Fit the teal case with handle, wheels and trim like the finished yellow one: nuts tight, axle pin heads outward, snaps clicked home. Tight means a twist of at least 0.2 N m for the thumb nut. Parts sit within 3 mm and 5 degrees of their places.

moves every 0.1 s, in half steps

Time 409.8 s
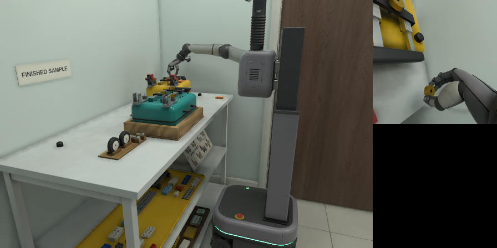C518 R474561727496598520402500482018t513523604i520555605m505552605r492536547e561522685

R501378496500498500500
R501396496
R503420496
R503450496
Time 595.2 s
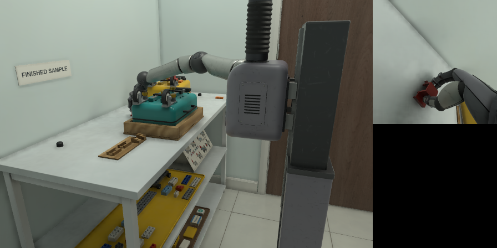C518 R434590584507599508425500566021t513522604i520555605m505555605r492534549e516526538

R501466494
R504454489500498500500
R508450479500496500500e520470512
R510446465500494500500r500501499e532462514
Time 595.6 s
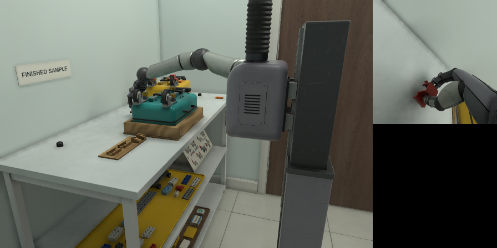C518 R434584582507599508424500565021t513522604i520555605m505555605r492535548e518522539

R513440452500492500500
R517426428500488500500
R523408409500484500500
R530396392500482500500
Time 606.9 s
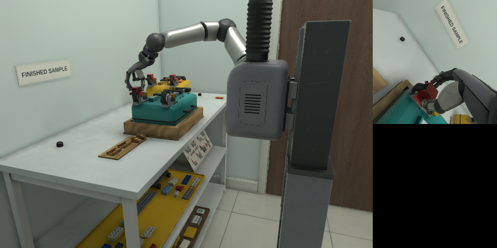C518 R450549521502599510406499534038t512514604i519565606m505565606r492533554e540494539

R502464500t500497500i500503500m500503500
R502456498r500500501
R502460498
R500474498
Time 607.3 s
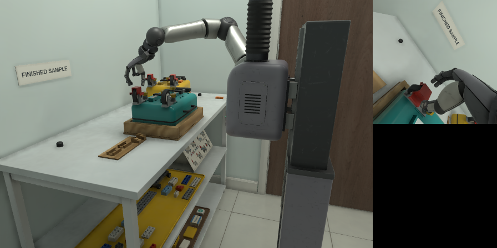C518 R450544522502600510406499534043t512512604i520567606m505568606r492533555e541493538

hold
hold
hold
hold
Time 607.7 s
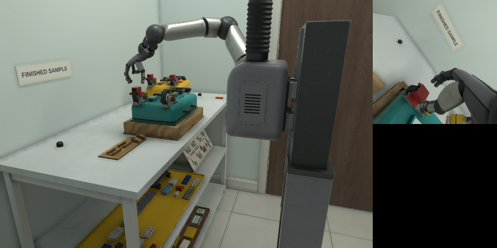C518 R450541522502599510406499534044t512511604i520568606m505568606r492533556e541492537

B500497500
B501491500
B503482500
B504472500
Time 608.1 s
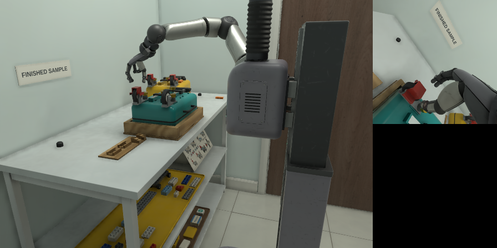C518 R451541526502599510406499534044t512511604i520568606m505568606r492533556e542492541

B505463500
B506456501
B508450501
B508444501
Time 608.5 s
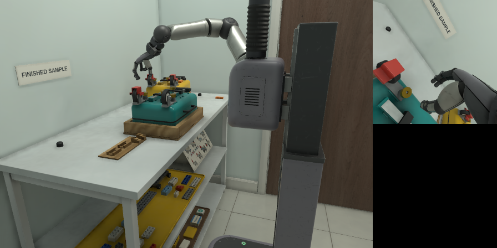C518 R454541546502599510406499534044t512511604i520568606m505568606r492533556e545492560

B509438500
B509435500
B510433500
B510432501
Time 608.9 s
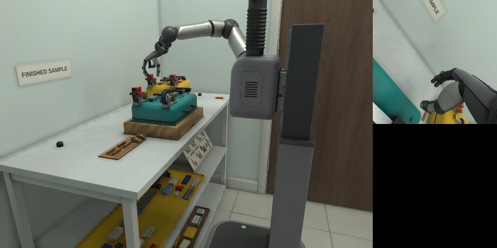C518 R460541575502599510406499534044t512511604i520568606m505568606r492533556e551492587

B510431501
B509433501
B509436501
B509440500
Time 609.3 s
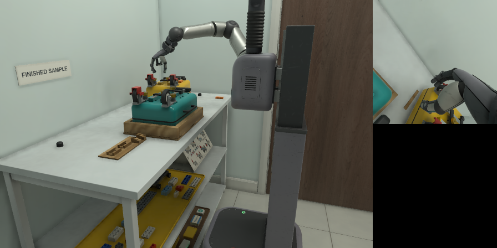C518 R465541603502600510406499533044t512511604i520568606m505568606r492533556e556492616

B508445500
B507451500
B506458501
B505466501
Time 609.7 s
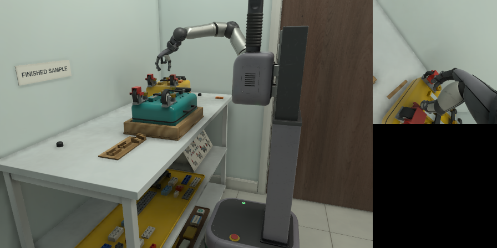C518 R469541624502600510406499533044t512511604i520568606m505568606r492533556e560492638

B504475500
B502483500
hold
hold
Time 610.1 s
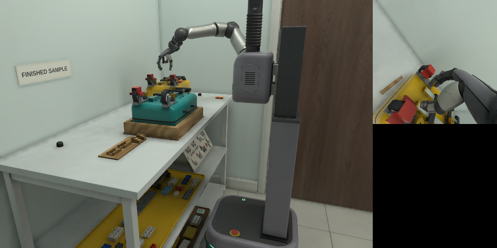C518 R470541630502600510406499533044t512511604i520568606m505568606r492533556e561492646

hold
hold
hold
hold
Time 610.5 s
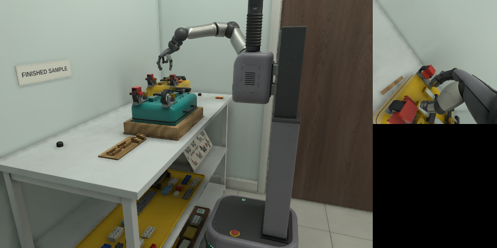C518 R470541629502599510406499533044t512511604i520568606m505568606r492533556e561492646

hold
hold
R508504526500498500500
R516508558502494498500
